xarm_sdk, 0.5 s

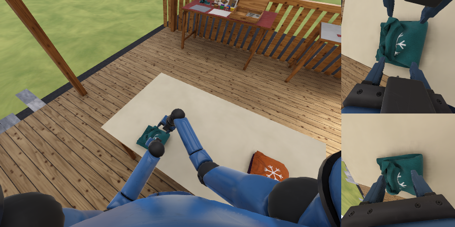R 553 23 111, 17 39 -91, -46 -78 -42, 62. L 448 86 110, 50 16 -85, -46 -78 -42, 63. Base. Head -3 54. Camera 103 -4 911, 58 -3 -81, -5 -100 0
right.set_servo_cartesian([552.6, 22.6, 111.2, -155.0, 2.5, -29.4])
right.set_gripper_position(563)
left.set_servo_cartesian([447.8, 85.6, 110.1, -153.8, -18.5, -39.5])
left.set_gripper_position(569)
base.move(0.0, 0.0, 0.0)
head.move(-2.9, 54.5)

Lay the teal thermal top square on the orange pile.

right.set_servo_cartesian([525.7, -13.3, 99.7, -147.0, 4.9, -27.2])
right.set_gripper_position(680)
left.set_servo_cartesian([431.0, 42.9, 98.2, -145.3, -18.3, -42.7])
left.set_gripper_position(677)
